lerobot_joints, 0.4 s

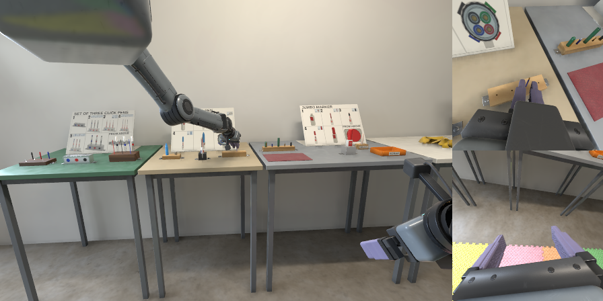R joints 66 70 -120 97 3 16 -147, 444 -307 83, 42 64 -65, 91 -29 30, 94. L joints 31 6 37 51 13 -30 -15, 646 596 68, 59 47 -66, 62 -79 0, 12. Torso joints 529. Base. Camera 12 -477 340, 46 86 -24, 88 -47 -2
{"right_j1.pos": 65.7, "right_j2.pos": 70.2, "right_j3.pos": -119.9, "right_j4.pos": 96.6, "right_j5.pos": 3.1, "right_j6.pos": 15.7, "right_j7.pos": -146.5, "right_grip.pos": 100, "left_j1.pos": 31.3, "left_j2.pos": 6.2, "left_j3.pos": 37.3, "left_j4.pos": 51.2, "left_j5.pos": 13.0, "left_j6.pos": -29.5, "left_j7.pos": -15.3, "left_grip.pos": 13, "t1.pos": 529.4, "forward.pos": 0.0, "left.pos": 0.0, "turn_left.pos": 0.0}

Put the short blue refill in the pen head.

{"right_j1.pos": 65.7, "right_j2.pos": 70.2, "right_j3.pos": -119.9, "right_j4.pos": 96.6, "right_j5.pos": 3.1, "right_j6.pos": 15.7, "right_j7.pos": -146.5, "right_grip.pos": 100, "left_j1.pos": 31.4, "left_j2.pos": 6.2, "left_j3.pos": 37.3, "left_j4.pos": 51.3, "left_j5.pos": 13.0, "left_j6.pos": -29.5, "left_j7.pos": -15.3, "left_grip.pos": 0, "t1.pos": 529.4, "forward.pos": 0.0, "left.pos": 0.0, "turn_left.pos": 0.0}
